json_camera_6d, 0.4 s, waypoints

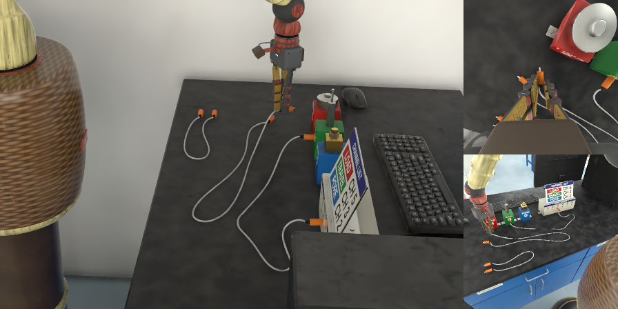R 139 -133 2093, -2 88 48, 41 45 -79, 12. Base. Camera 964, 2 -87 -48
{"arm": {"position": [0.139, -0.133, 2.093], "rotation": [0.911, -0.184, 0.368, 0.411, 0.447, -0.794], "gripper": 0.012}, "base": [0.000, 0.000, 0.000]}

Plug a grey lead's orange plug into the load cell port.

{"arm": {"position": [0.148, -0.126, 2.073], "rotation": [0.999, 0.031, -0.010, -0.024, 0.479, -0.877], "gripper": 0.000}, "base": [0.000, 0.000, 0.000]}
